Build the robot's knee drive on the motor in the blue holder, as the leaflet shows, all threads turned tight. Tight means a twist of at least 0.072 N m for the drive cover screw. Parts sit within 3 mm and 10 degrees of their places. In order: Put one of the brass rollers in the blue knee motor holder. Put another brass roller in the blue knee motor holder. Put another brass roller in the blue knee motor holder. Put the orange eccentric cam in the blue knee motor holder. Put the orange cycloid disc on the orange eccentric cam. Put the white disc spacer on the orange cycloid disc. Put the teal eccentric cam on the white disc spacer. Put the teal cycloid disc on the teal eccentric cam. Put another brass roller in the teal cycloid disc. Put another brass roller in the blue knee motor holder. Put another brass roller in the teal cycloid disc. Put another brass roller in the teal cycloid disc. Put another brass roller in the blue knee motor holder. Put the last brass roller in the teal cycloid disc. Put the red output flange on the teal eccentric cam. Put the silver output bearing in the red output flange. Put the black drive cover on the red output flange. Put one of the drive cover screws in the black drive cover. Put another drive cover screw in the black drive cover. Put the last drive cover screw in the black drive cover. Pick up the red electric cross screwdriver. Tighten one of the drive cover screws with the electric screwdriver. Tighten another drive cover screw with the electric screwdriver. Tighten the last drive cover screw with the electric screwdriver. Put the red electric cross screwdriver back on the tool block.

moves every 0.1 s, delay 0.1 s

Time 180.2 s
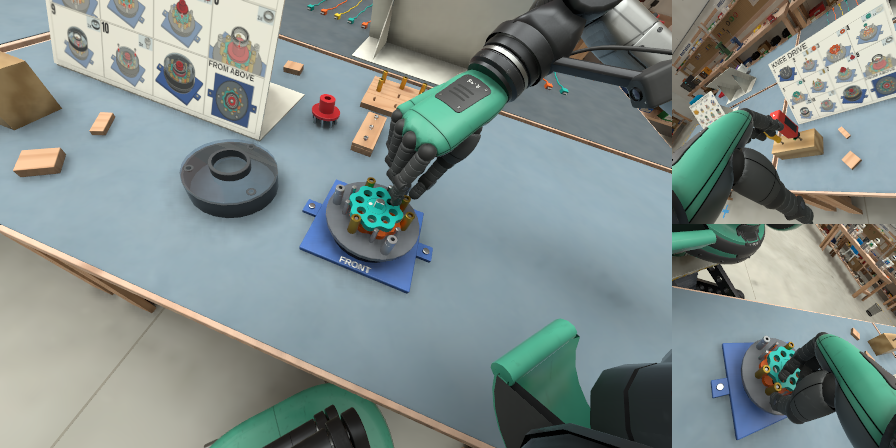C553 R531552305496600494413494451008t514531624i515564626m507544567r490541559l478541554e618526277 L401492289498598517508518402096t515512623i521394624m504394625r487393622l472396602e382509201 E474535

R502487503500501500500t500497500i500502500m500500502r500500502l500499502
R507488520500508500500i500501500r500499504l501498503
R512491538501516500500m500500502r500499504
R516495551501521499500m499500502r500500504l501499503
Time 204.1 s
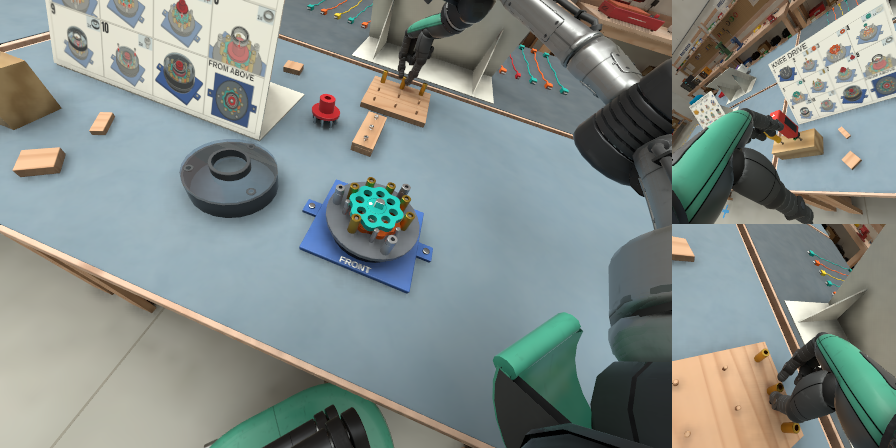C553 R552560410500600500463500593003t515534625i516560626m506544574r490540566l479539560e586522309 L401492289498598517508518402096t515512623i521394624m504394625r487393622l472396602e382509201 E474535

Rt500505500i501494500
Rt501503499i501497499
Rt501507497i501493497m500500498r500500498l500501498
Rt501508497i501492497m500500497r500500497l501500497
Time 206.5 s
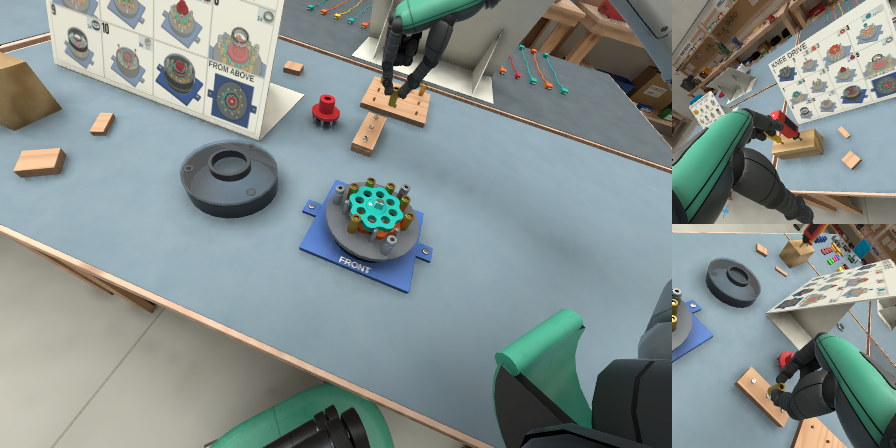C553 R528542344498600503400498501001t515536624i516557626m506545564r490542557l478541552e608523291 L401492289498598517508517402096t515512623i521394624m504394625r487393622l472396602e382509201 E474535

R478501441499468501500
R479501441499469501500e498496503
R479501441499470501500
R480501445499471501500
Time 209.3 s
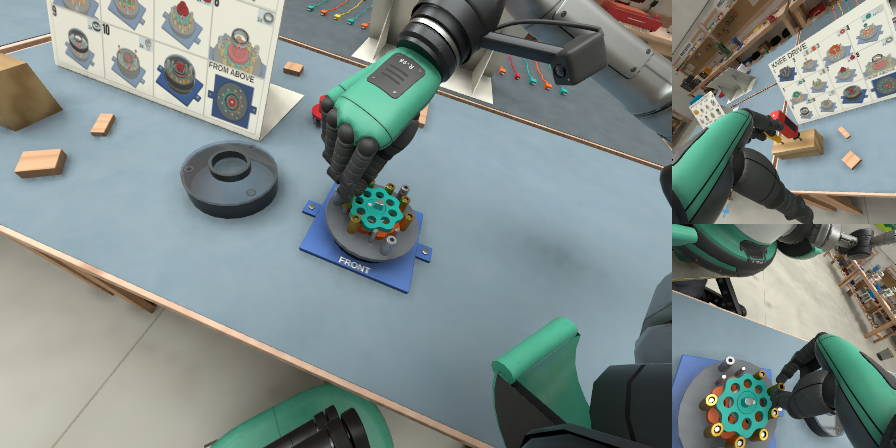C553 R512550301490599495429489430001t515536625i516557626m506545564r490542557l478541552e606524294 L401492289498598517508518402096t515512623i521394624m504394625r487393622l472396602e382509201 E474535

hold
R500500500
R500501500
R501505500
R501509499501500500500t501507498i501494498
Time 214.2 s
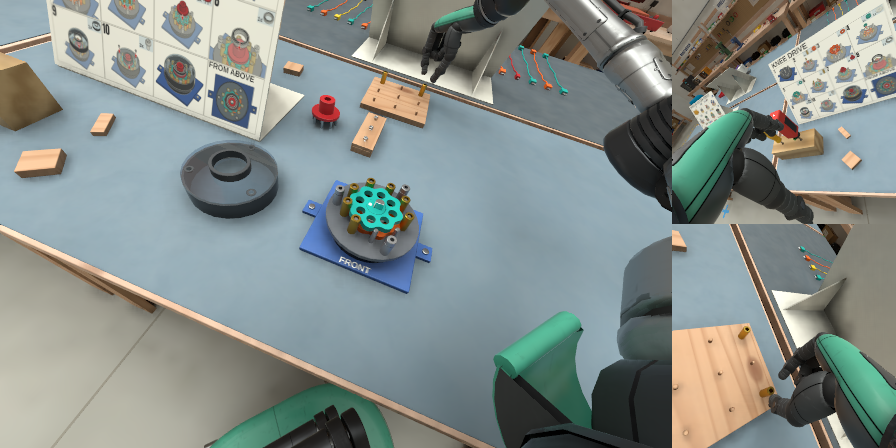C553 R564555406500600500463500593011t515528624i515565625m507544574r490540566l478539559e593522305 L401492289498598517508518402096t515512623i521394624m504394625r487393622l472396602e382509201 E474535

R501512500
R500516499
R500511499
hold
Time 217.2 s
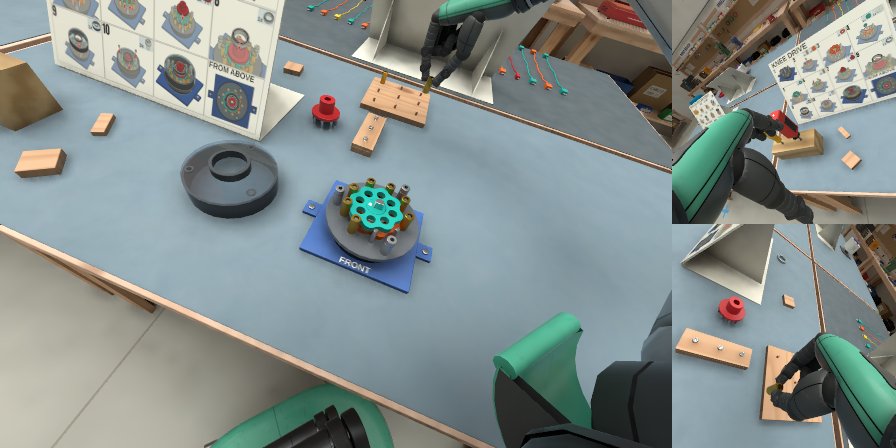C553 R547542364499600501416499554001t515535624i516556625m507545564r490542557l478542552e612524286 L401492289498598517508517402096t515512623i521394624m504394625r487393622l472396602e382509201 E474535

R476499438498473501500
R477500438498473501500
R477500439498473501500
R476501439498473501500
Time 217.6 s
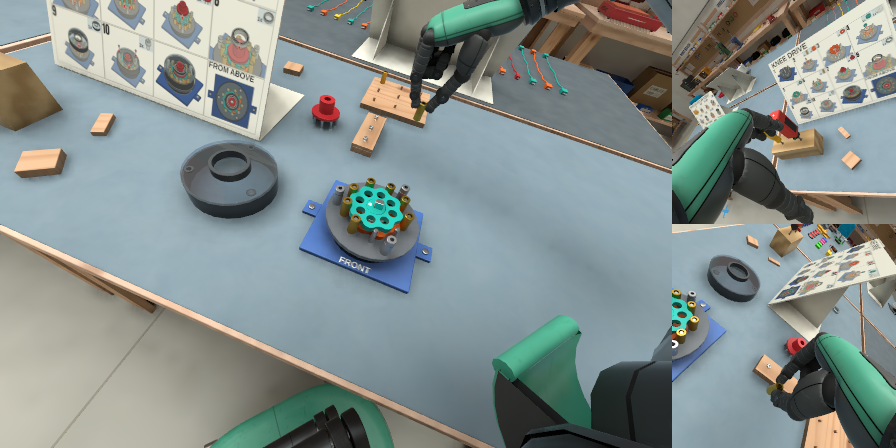C553 R537542337499600499401499517001t515535624i516556625m507545564r490542557l478542552e616525281 L401492289498598517508517402096t515512623i521394624m504394625r487393622l472396602e382509201 E474535

R476501438498473500500
R476501438498473500500
R476501439498474501500
R478501442498476501500
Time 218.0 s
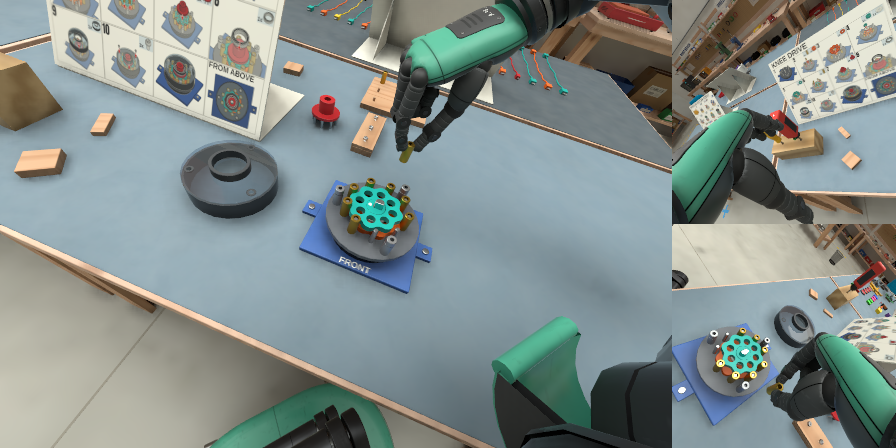C553 R526542308499600498404498473001t515535624i516556625m507545564r490542557l478542552e616524281 L401492289498598517508517402096t515512623i521394624m504394625r487393622l472396602e382509201 E474535

R481503449499478500500t502508498i501493498r500501499
R487506465499485500500
R493509482498492501500
R497506493
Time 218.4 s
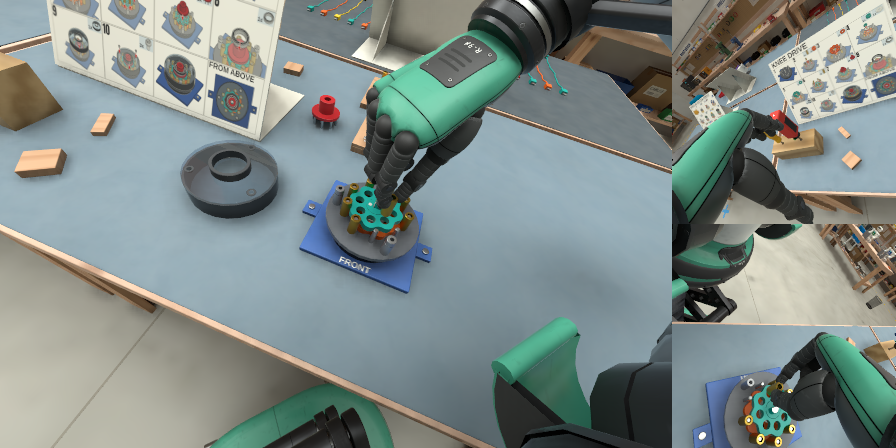C553 R520544293500600497412499452001t515535624i516557626m507545564r490543557l478542551e614524284 L401492289498598517508518402096t515512623i521394624m504394625r487393622l472396602e382509201 E474535

R499502498
hold
hold
R499502500498499500500
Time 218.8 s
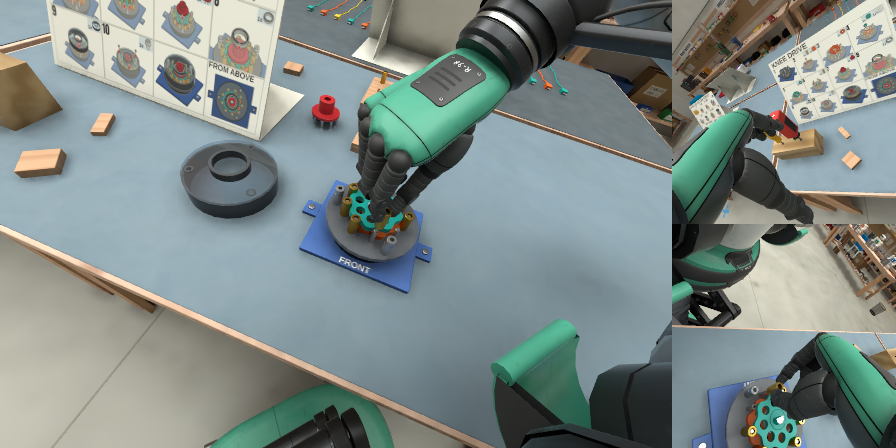C553 R520545292499600496413497451001t515535624i516557626m507545564r490543557l478542551e614524284 L401492289498598517508518402096t515512623i521394624m504394625r487393622l472396602e382509201 E474535

R499504501496499500500
R500504501497500500500
R500503500
R500503499
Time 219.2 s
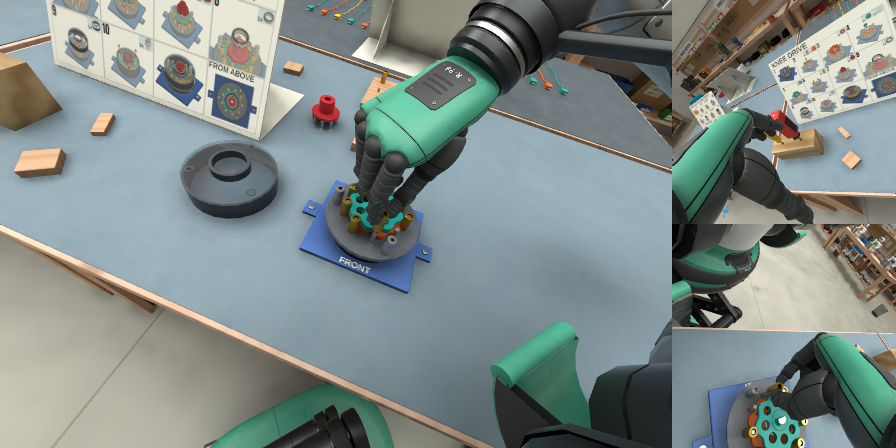C553 R519547292499600492413495451001t515535624i516557626m507545564r490543557l478542551e614525284 L401492289498598517508518402096t515512623i521394624m504394625r487393622l472396602e382509201 E474535

R500503499
R500503499
R501502499
R501502500
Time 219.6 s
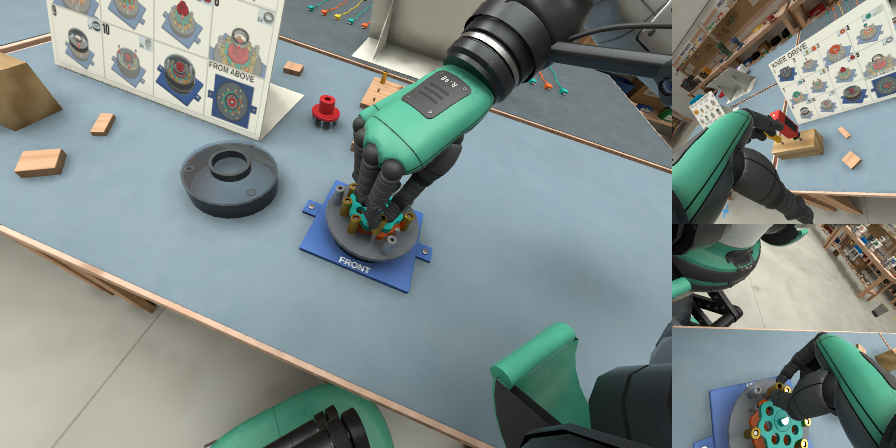C553 R520548291499600492413495451001t515535624i516557626m507545564r490543557l478542551e615525283 L401492289498598517508518402096t515512623i521394624m504394625r487393622l472396602e382509201 E474535

R500503500
hold
hold
hold
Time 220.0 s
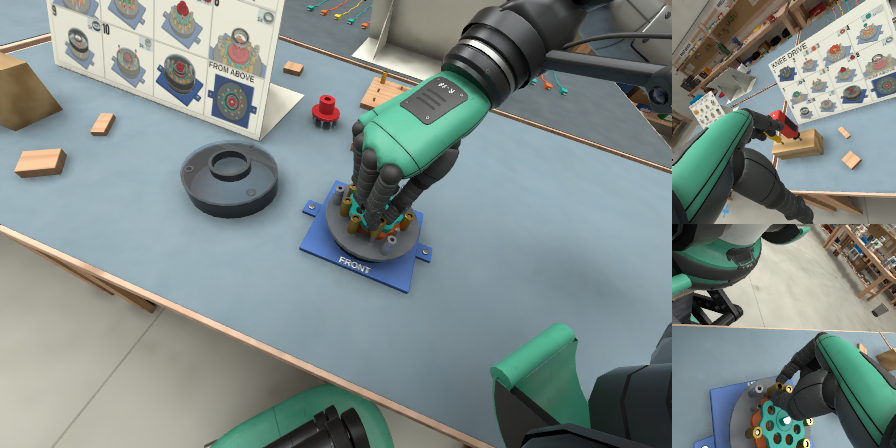C553 R520549291499600492413495451001t515535624i516557626m507545564r490543557l478542551e615525283 L401492289498598517508518402096t515512623i521394624m504394625r487393622l472396602e382509201 E474535

hold
R501501500499500500500
R501506500499500501500
R501510500t502506498i501494498
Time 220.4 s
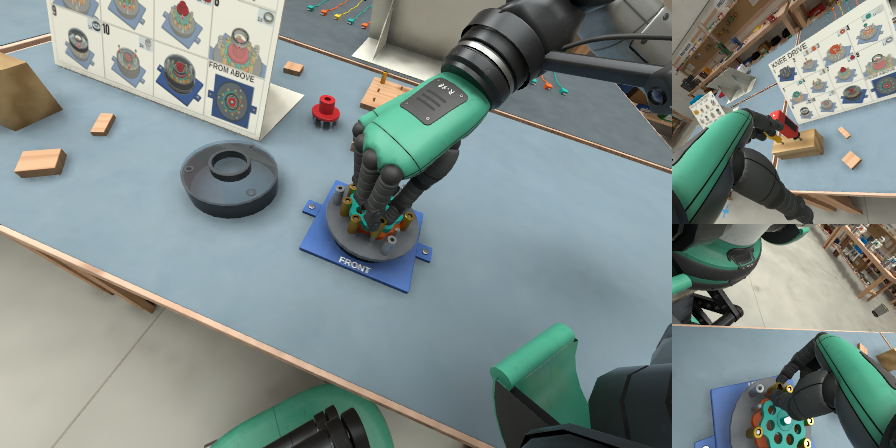C553 R520551292498600491413494451001t515535624i516557626m507545564r490543557l478542551e615525283 L401492289498598517508518402096t515512623i521394624m504394625r487393622l472396602e382509201 E474535

R501507500500500501500t500502499i500498499
R500502500t500499500i500501500
Rt500499500i500501500
Rt500498500i500502500
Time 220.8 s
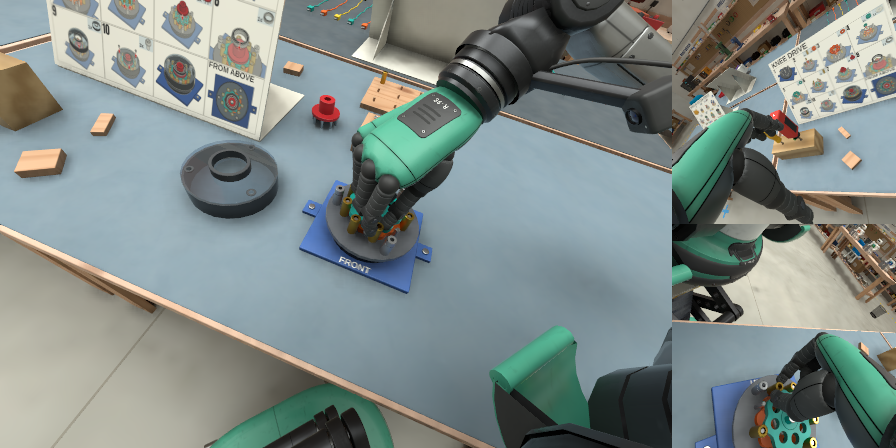C553 R520552292498600491413494451003t515533624i516558626m507545564r490543557l478542551e616525282 L401492289498598517508518402096t515512623i521394624m504394625r487393622l472396602e382509201 E474535

Rt500498500i499502500
Rt500496500i499504500
Rt500498500i499504500m500500502r500499502l500499502
Rm500501504l501497503
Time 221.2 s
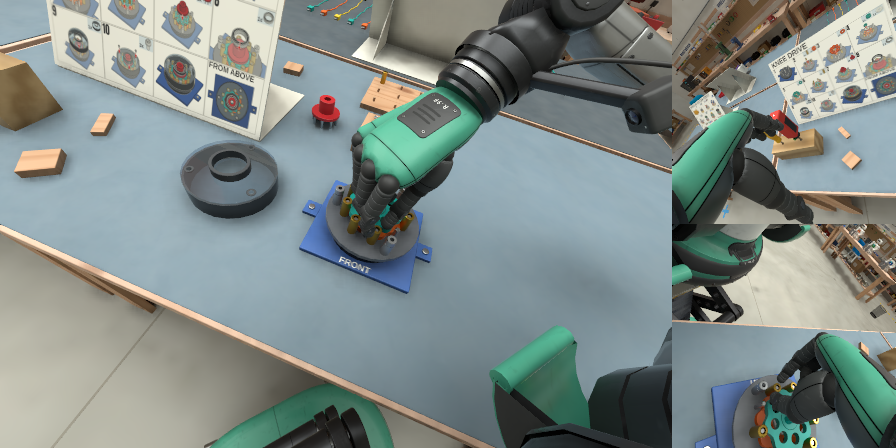C553 R520552292498600491413494451008t515530624i515562626m507545564r490542557l478541552e616525282 L401492289498598517508518402096t515512623i521394624m504394625r487393622l472396602e382509201 E474535

Rm500499506r500498506l501498505
Rm499500504r500500504l500500504
Rm500498505r500500503l500500503
Rm500499504r500500502
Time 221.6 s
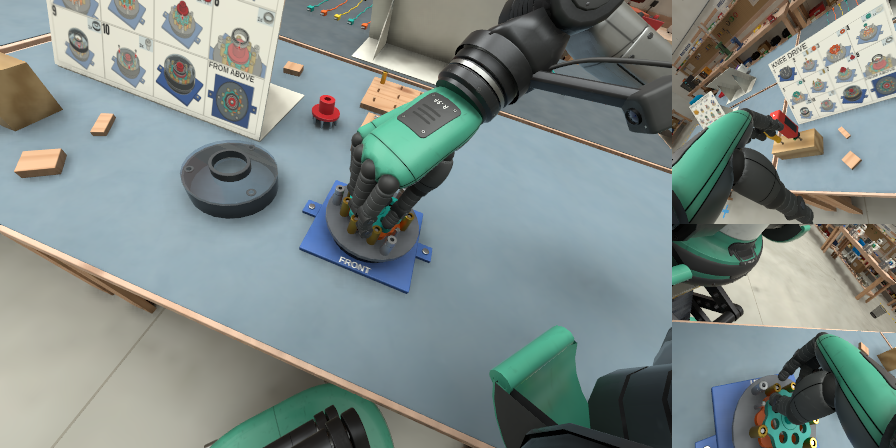C553 R520552292498600491413494451008t515530624i515563626m506544570r490541562l478540557e616525282 L401492289498598517508518402096t515512623i521394624m504394625r487393622l472396602e382509201 E474535

Rm500499504r500500502l501499502
Rr500500502
R500499500r500500502l500500502
R500494500
R500488502500501500500t500498500i500502500r500499501
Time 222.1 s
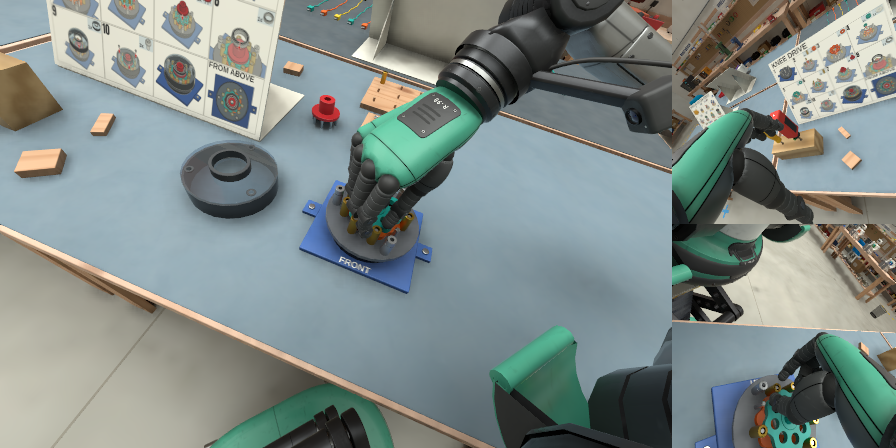C553 R520551292498600491413494451008t515530624i515563626m506543574r490541565l478539559e615525282 L401492289498598517508518402096t515512623i521394624m504394625r487393622l472396602e382509201 E474535

R503485517501507500500r500499501
R506486535501513500500
R508488548501518500500
R509489554501521499500
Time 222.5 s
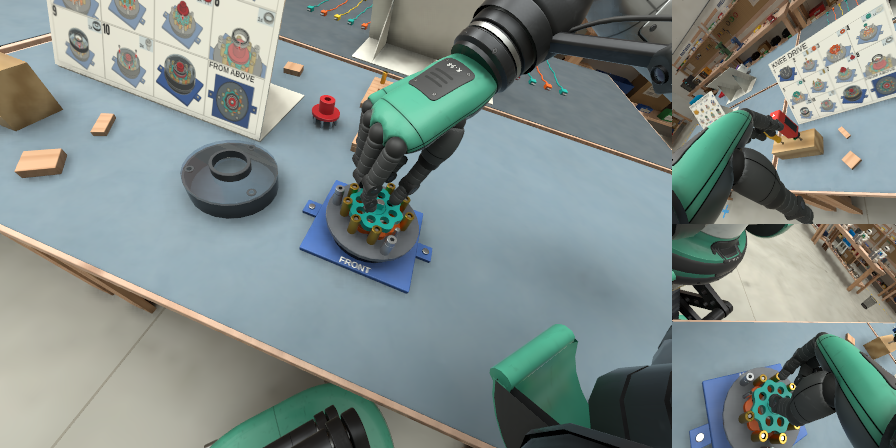C553 R522546305496600493406494467010t515529624i515565626m506543574r490540566l478539560e615525283 L401492289498598518508518402096t515512623i521394624m504394625r487393622l472396602e382509201 E474535

R510493557501522499500
R510497558501523499500
R509499559501523499500
R509500560502523499500
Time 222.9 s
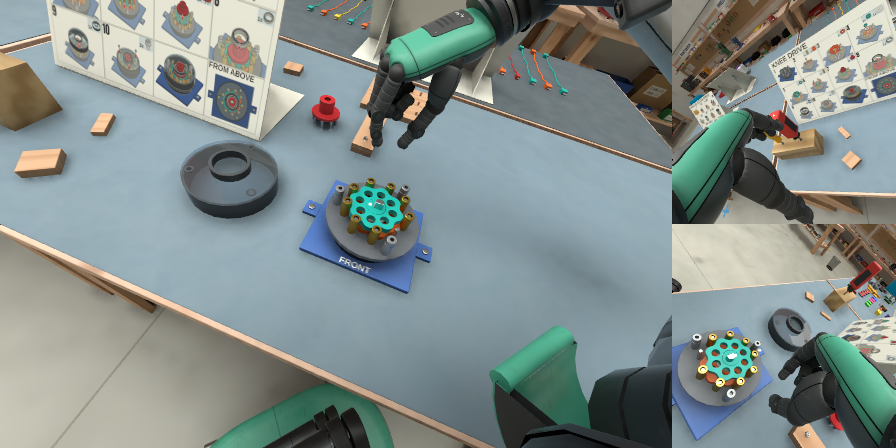C553 R526544330496600494400496500011t515528624i515565626m506543574r490540566l478539560e612525287 L401492289498598518508518402096t515512623i521394624m504394625r487393622l472396602e382509201 E474535

R510500560502523498500
R510499559502523498500e488497515
R509499559502523499500e486495516
R509499559502523499500
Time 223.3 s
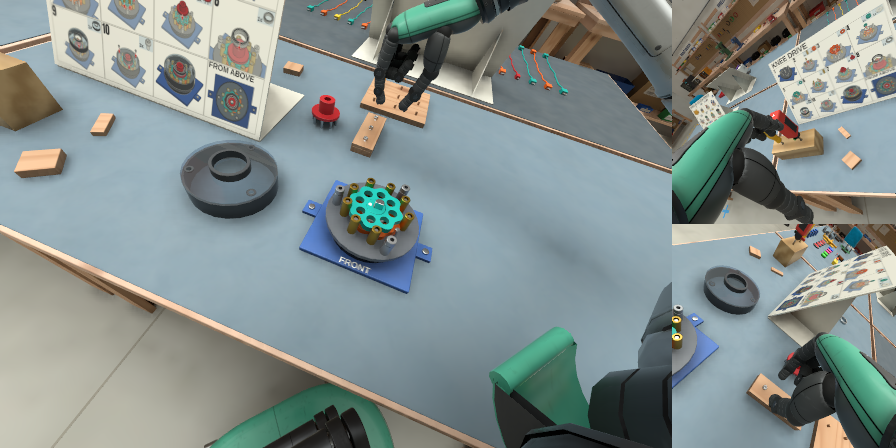C553 R530544356496600497406498533011t515528624i515565626m506543574r490540566l478539560e607524293 L401492289498598518508518402096t515512623i521394624m504394625r487393622l472396602e382509201 E474535

R509501559502523498500
R509500559502523498500
R509500559502523499500
R509501559502523499500
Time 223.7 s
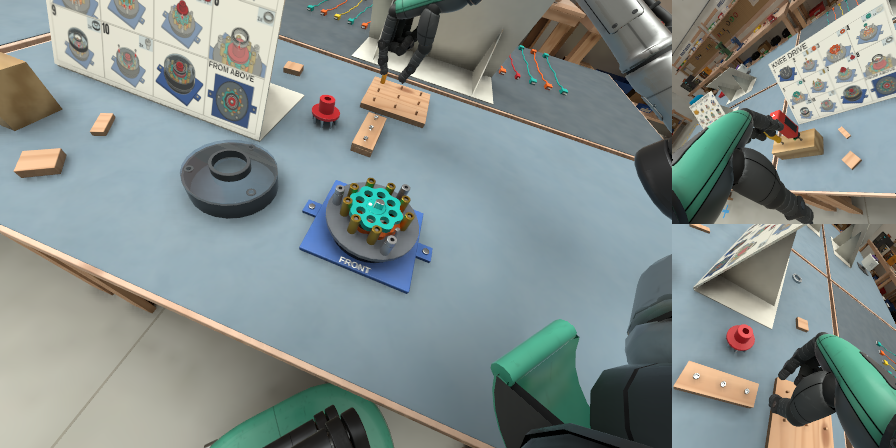C553 R534544382497600498422499563011t515528624i515565626m506543574r490540566l478539560e597523302 L401492289498598517508518402096t515512623i521394624m504394625r487393622l472396602e382509201 E474535

R509506558501523498500
R508511557501522498500e463492520
R507515552502520498500
R507516544502517498500
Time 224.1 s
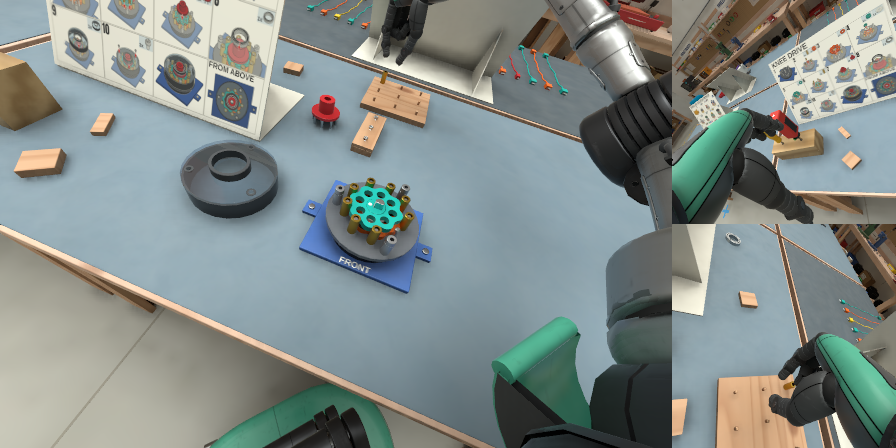C553 R539548406499600499446500584011t515528624i515565626m506543574r490540566l478539560e581520311 L401492289498598517508517402096t515512623i521394624m504394625r487393622l472396602e382509201 E474535

R505516528502511498500
R502514514501506499500
R501508506
hold
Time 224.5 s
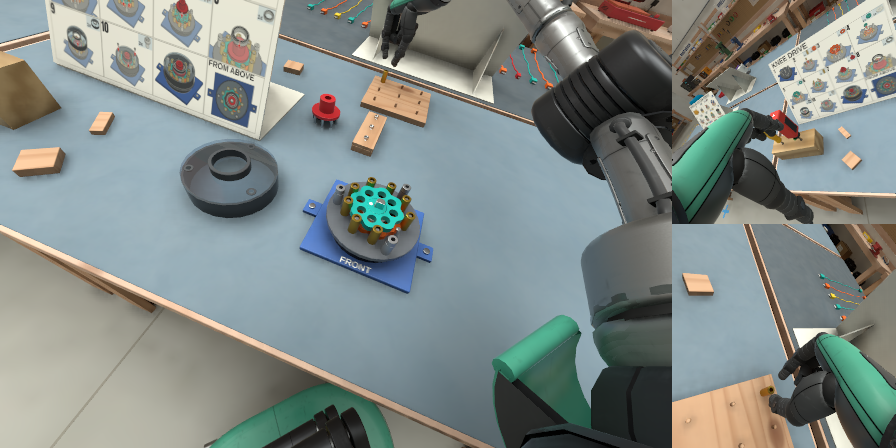C553 R540553414500600499455501589011t515528624i515565626m506543574r490540566l478539560e572521314 L401492289498598517508518402096t515512623i521394624m504394625r487393622l472396602e382509201 E474535

R500500500
hold
hold
R500502500
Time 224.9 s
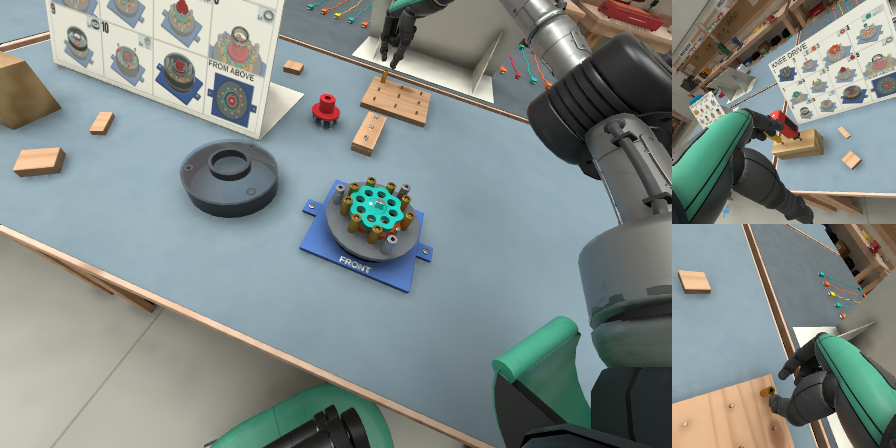C553 R540553414500600500455500589011t515528624i515565626m506543574r490540566l478539560e572521314 L401492289498598517508518402096t515512623i521394624m504394625r487393622l472396602e382509201 E474535

R501506500
R501513500
R500516500
R500511500
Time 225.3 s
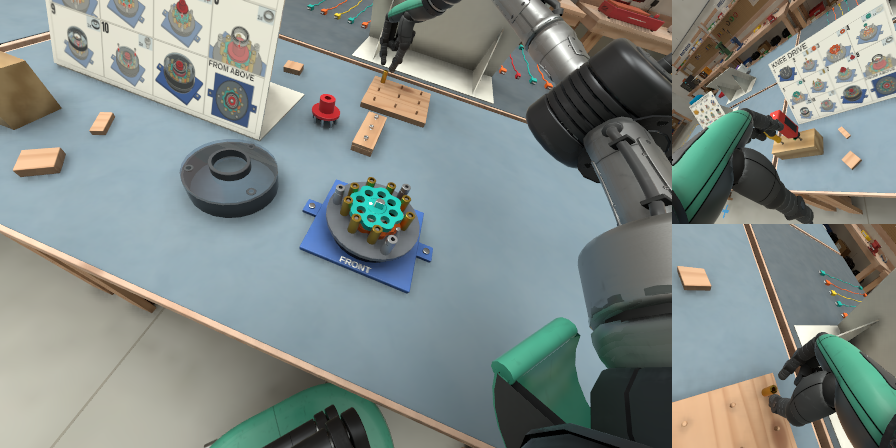C553 R540558414500600500455500589011t515528624i515565626m506543574r490540566l478539560e574524314 L401492289498598517508518402096t515512623i521394624m504394625r487393622l472396602e382509201 E474535

R500503500
hold
Rt500503500i500495500
Rt500506500i500493500
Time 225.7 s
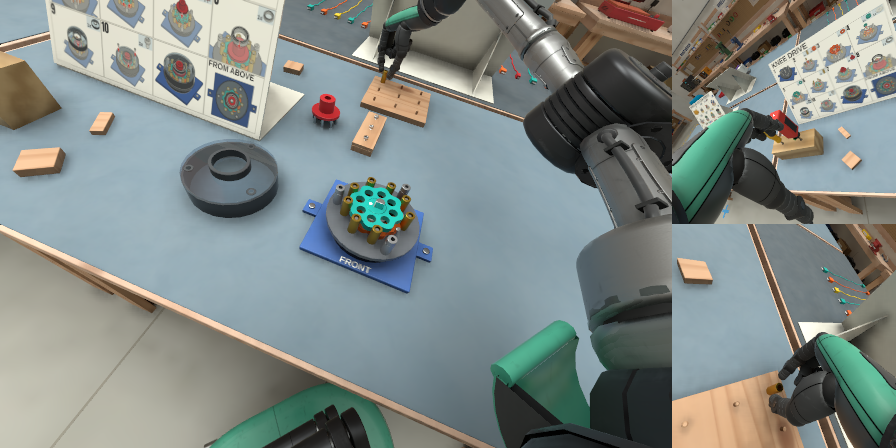C553 R540559414500600500455500589008t515530624i515563626m506543574r490540566l478539560e574524314 L401492289498598517508518402096t515512623i521394624m504394625r487393622l472396602e382509201 E474535

Ri501493500
Rt500505500i501493500
Rt500505500i501493500
Rt501502499i501495498
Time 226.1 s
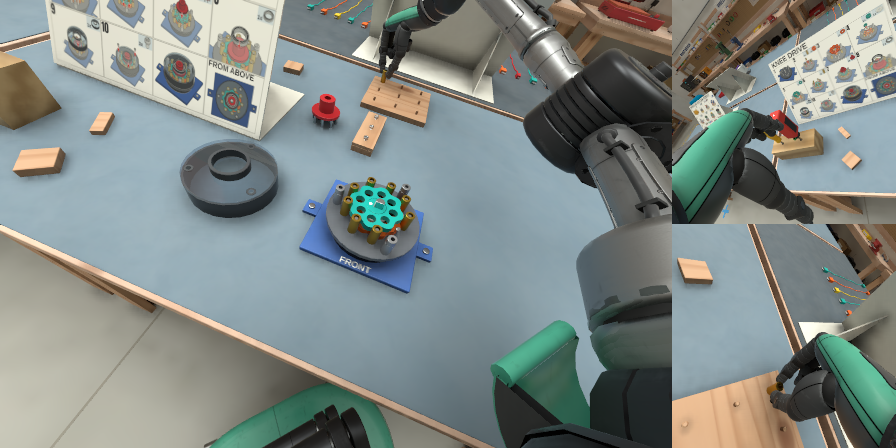C553 R540559414500600500455500589002t515534625i516558627m506543574r490540566l478539560e574524314 L401492289498598517508518402096t515512623i521394624m504394625r487393622l472396602e382509201 E474535

Rt501507497i501492496m500500498r500500498l501500498
Rt501509497i501492496m500500497r500500497
Rt501510497i501492497m500500497l501501497
Rm500500497r500500497
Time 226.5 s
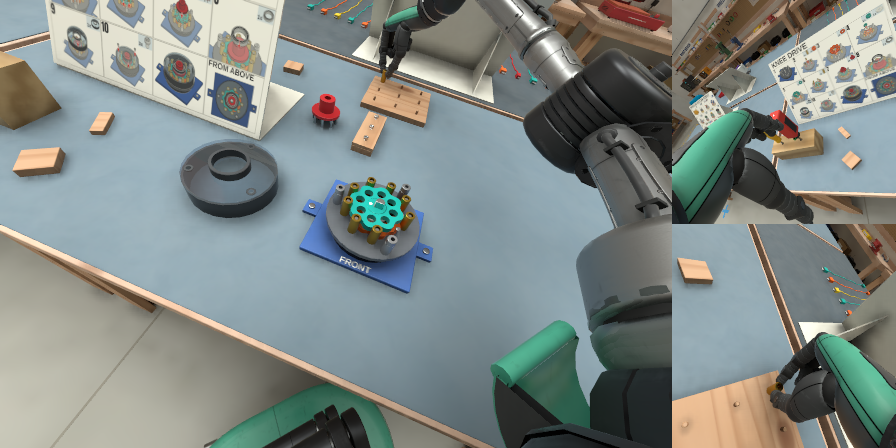C553 R540559414500600500455500589001t515534624i516556625m506543571r490540564l479539557e574524314 L401492289498598517508517402096t515512623i521394624m504394625r487393622l472396602e382509201 E474535

Rt500507499i501494499m500500497r500500497l501500498
Rt500505499i501495499m500500497l500500498
Rm500500497r500501498
R500498500m500500499l500501499
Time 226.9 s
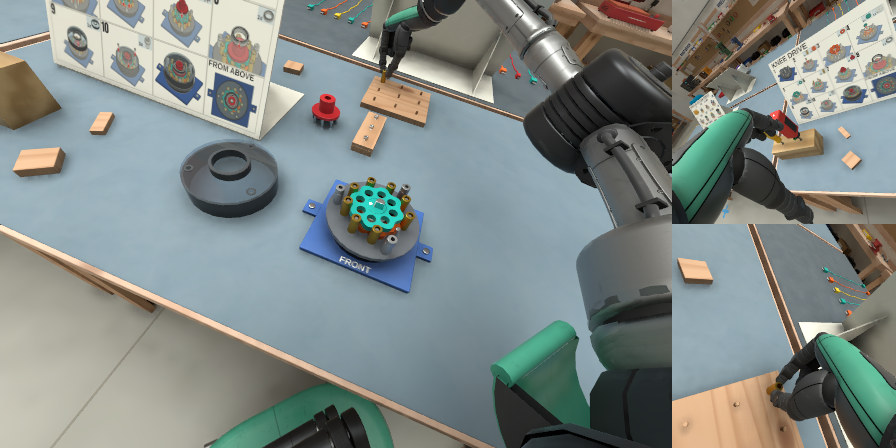C553 R540559414500600500455500589001t515534625i516557626m506544568r490540561l479540555e574524314 L401492289498598517508518402096t515512623i521394624m504394625r487393622l472396602e382509201 E474535

R500489499
R499480497501499500500
R494481483501494500500
R487489467500488500500
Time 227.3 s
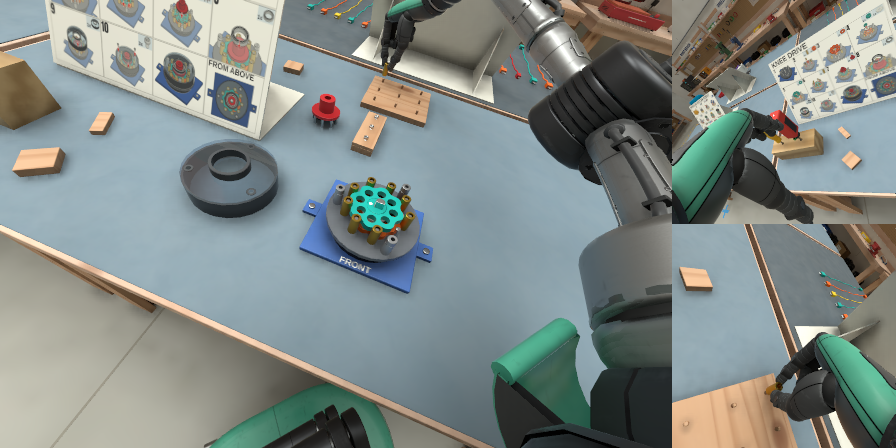C553 R538553409500600501450500586001t515534625i516557626m506544568r490541560l479540554e577522313 L401492289498598517508517402096t515512623i521394624m504394625r487393622l472396602e382509201 E474535

R483493455500483500500e537502485
R481492450500481500500
R481492452499482500500t501507498i501493498
R483494458499485500500m500500499r500501499
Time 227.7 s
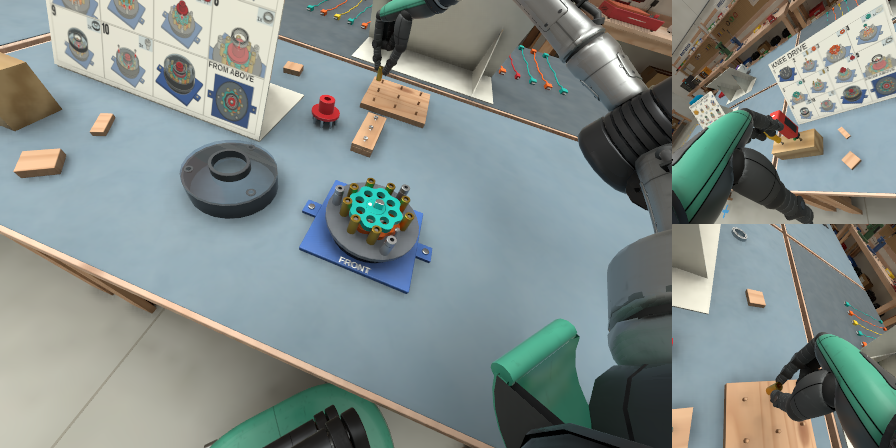C553 R531551392500600501431499573001t515534625i516557626m506544568r490541560l479540554e591524306 L401492289498598517508518402096t515512623i521394624m504394625r487393622l472396602e382509202 E474535

R488495470499488500500t501508497i501492497m500501498l500500499
R492497480499492500500t501509498i501491497r500501498l500501498
R496499490499496501500m500501498r500501498
R499500496t501506498i501494498
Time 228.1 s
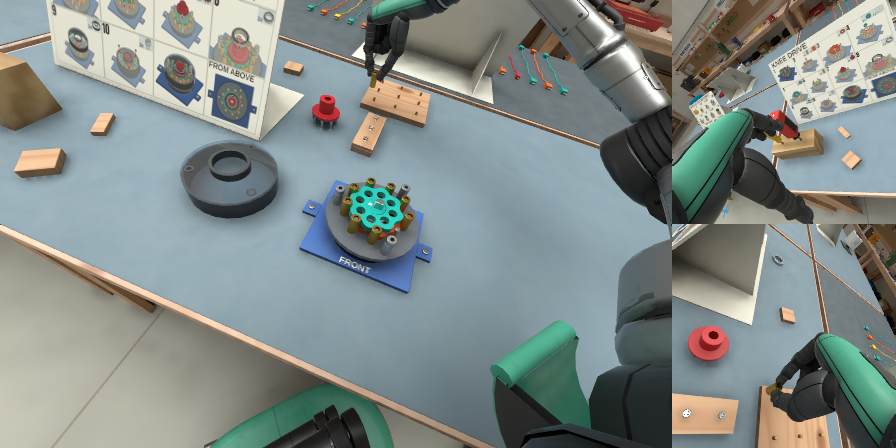C553 R527550382500600501423500564001t515535625i516556626m506545565r490542558l478541553e595524304 L401492289498598517508517402096t515512623i521394624m504394625r487393622l472396602e382509201 E474535

Rt501505499i501495499m500499500r499500500
Rm500499502r500499501l500499501
Rr500499502l500499502 B500500499
B499504492
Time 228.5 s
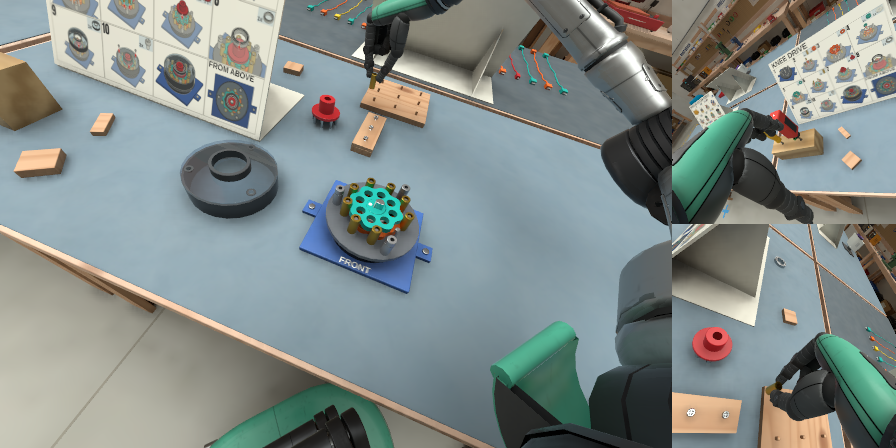C553 R527550382500600500423500563001t515534625i516557626m506544567r490541559l478540554e595525304 L401492289498598517508518402096t515512623i521394624m504394625r487393622l472396602e382509201 E474535

B498511480
B496518466
B495525453
B495531442
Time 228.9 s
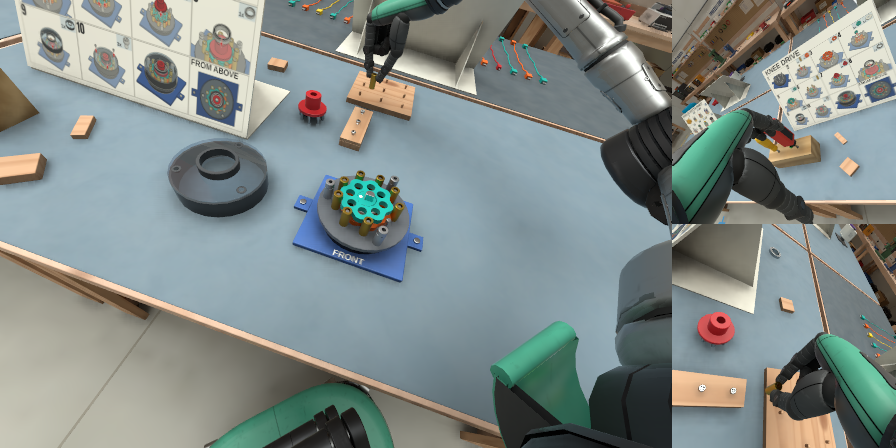C553 R527550382500600500423500563001t515534625i516557626m506544567r490541560l478540554e595525304 L401492289498598517508517402096t515512623i521394624m504394625r487393622l472396602e381509201 E474535

B495535434
B494537429
B494538427
B494537429
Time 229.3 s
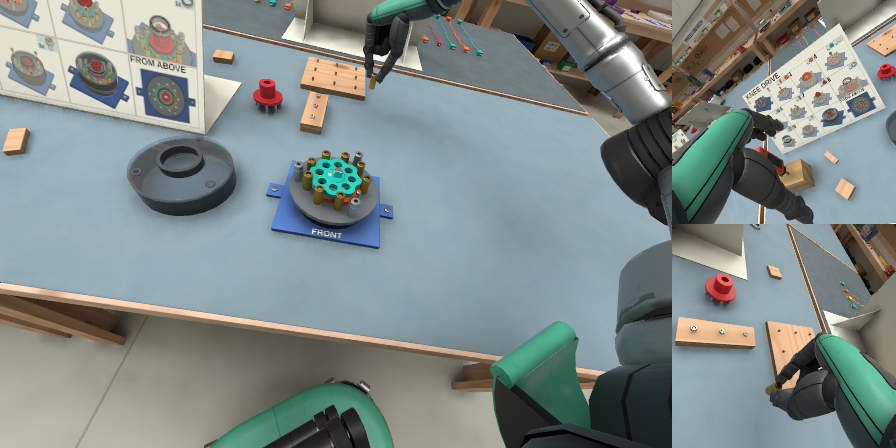C553 R527550382500600500423500563001t515534625i516557626m506544567r490541560l478540554e595525304 L401492289498598517508517402096t515512623i521394624m504394625r487393622l472396602e382509201 E474535

B494535434
B495530443
B496524454
B497518466
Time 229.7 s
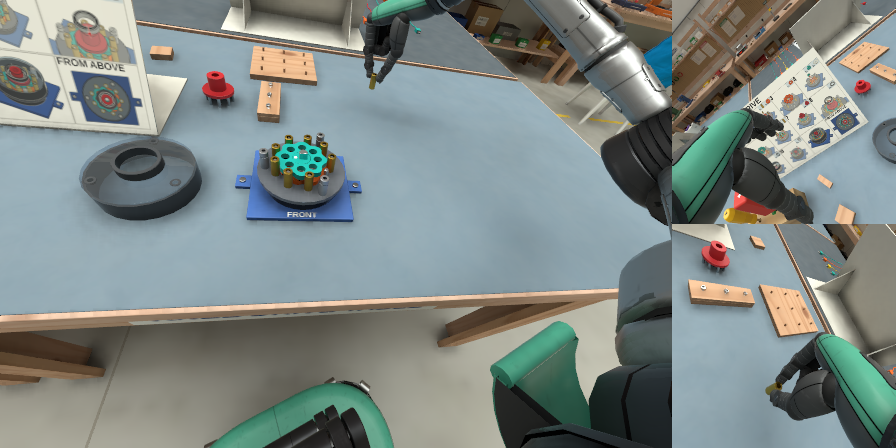C553 R527550382500600500423500563001t515534625i516557626m506544567r490541560l478540554e594525306 L401492289498598517508517402096t515512623i521394624m504394625r487393622l472396602e383509200 E474535

B498510480
R500499500
hold
hold
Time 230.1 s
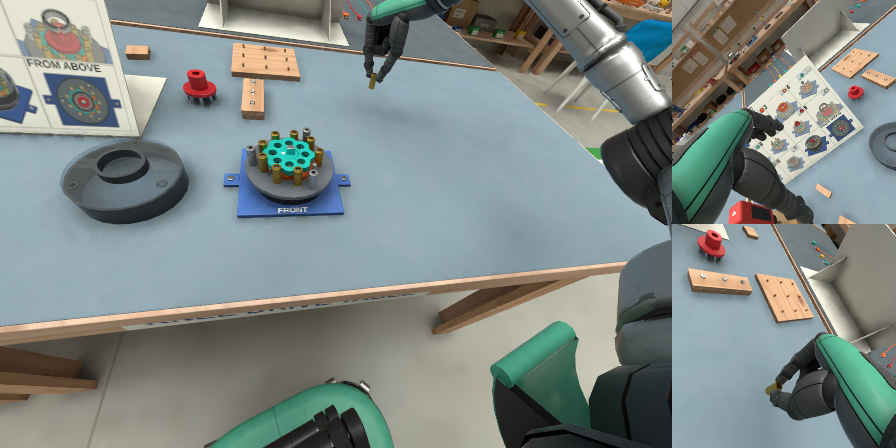C553 R527550382500600500423500563001t515534625i516557626m506544567r490541560l478540554e595525304 L401492289498598517508517402096t515512623i521394624m504394625r487393622l472396602e381509201 E474535

hold
hold
hold
hold
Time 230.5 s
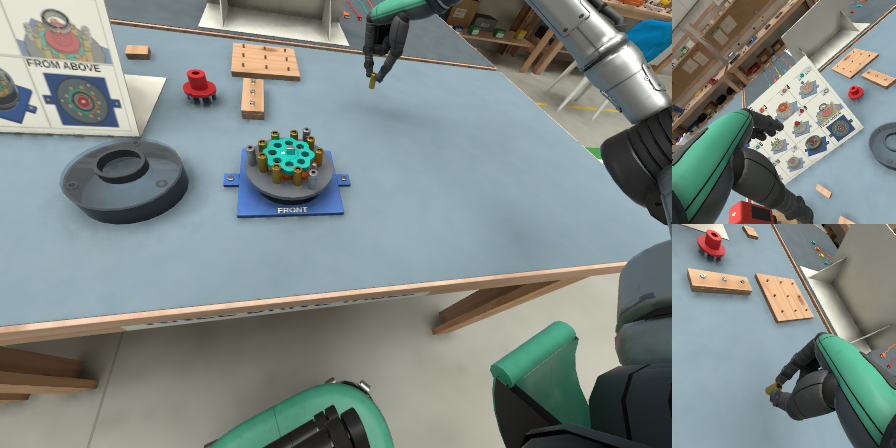C553 R527549382500600500423500563001t515534625i516557626m506544567r490541560l478540554e595525304 L401492289498598517508518402096t515512623i521394624m504394625r487393622l472396602e382509201 E474535

R497496491500497500500
R492492480500493500500
R487486467499488500500
R483483456499484500500
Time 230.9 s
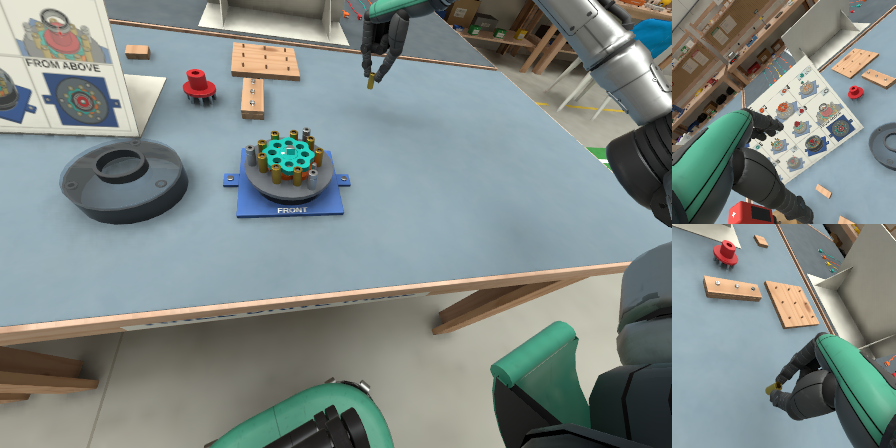C553 R522545372500600500415500553001t515534625i516557626m506544567r490541560l478540554e597524302 L401492289498598517508517402096t515512623i521394624m504394625r487393622l472396602e382509201 E474535

R480485448499481499500
R478490444499479499500
R477495442498478500500t500506498i501493497
R477498441498478500500t500507498i501492497e502498498
